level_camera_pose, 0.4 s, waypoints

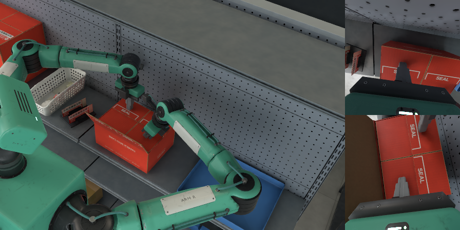R -7 1045 930, -36 90 24, 54 -1 84, 0. L -84 1045 1075, 0 100 0, 84 0 -55, 0. Base. Camera 1182, 6 71 70, 100 -9 0
R498761482464590524554499584000 L479761519500600500584500445000 B500500500

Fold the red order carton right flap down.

R498761483464590524555499584000 L484761515500600500583500445046
